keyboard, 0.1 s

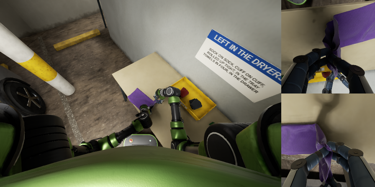R 150 833 350, -7 100 -7, 76 0 -65, 0, tips 0 -6 145, 12 6 147, -12 5 145. L 68 834 268, 31 90 30, -44 -15 89, 0, tips 0 6 146, 12 -6 147, -12 -6 147. Base. Head 0 63. Camera 1813, 0 89 45, 100 0 0

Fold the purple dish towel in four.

R> r1
